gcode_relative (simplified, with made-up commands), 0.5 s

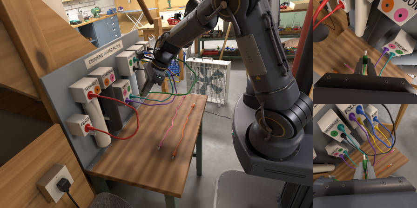R 462 -119 335, 53 -12 -84, -55 -81 -22, 12. L 536 82 248, 52 19 -84, 52 -84 14, 12. Base. Camera 211 716 613, 35 -78 -52, -94 -33 -12

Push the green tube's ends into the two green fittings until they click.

T1 G91 G1 X79.8 Y44.0 Z23.8 A2.5 B-4.9 C19.1 S0.0
T2 G91 G1 X52.4 Y-31.1 Z17.3 A-0.7 B-3.4 C-18.1 S0.0
